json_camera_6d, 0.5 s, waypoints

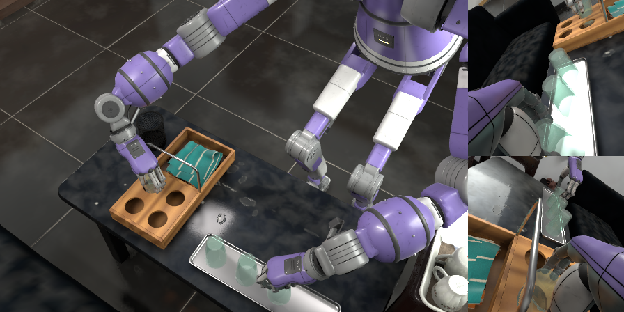R -224 58 1182, 0 62 79, 64 60 -47, 62, tips 15 8 124, 24 85 125, 6 85 125, -10 40 66. L 108 288 1007, 0 62 79, 100 4 -2, 38, tips 15 -20 124, 24 -73 125, 6 -73 125, -10 -41 57. Base. Camera 1485, 0 -62 -79
{"right": {"position": [-0.224, 0.058, 1.182], "rotation": [0.764, -0.508, 0.398, 0.645, 0.600, -0.474], "gripper": 0.062, "thumb": [0.015, 0.008, 0.124], "index": [0.024, 0.085, 0.125], "middle": [0.006, 0.085, 0.125], "ring": [-0.010, 0.040, 0.066]}, "left": {"position": [0.108, 0.288, 1.007], "rotation": [0.043, -0.787, 0.616, 0.999, 0.035, -0.024], "gripper": 0.038, "thumb": [0.015, -0.020, 0.124], "index": [0.024, -0.073, 0.125], "middle": [0.006, -0.073, 0.125], "ring": [-0.010, -0.041, 0.057]}, "base": [0.000, 0.000, 0.000]}

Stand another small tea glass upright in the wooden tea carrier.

{"right": {"position": [-0.207, 0.006, 1.097], "rotation": [0.781, -0.522, 0.342, 0.616, 0.556, -0.559], "gripper": 0.063, "thumb": [0.015, 0.008, 0.124], "index": [0.024, 0.085, 0.125], "middle": [0.006, 0.084, 0.125], "ring": [-0.010, 0.040, 0.066]}, "left": {"position": [0.100, 0.223, 0.944], "rotation": [0.036, -0.850, 0.525, 0.991, 0.098, 0.091], "gripper": 0.024, "thumb": [0.016, -0.037, 0.120], "index": [0.023, -0.064, 0.124], "middle": [0.005, -0.065, 0.123], "ring": [-0.010, -0.041, 0.057]}, "base": [0.000, 0.000, 0.000]}
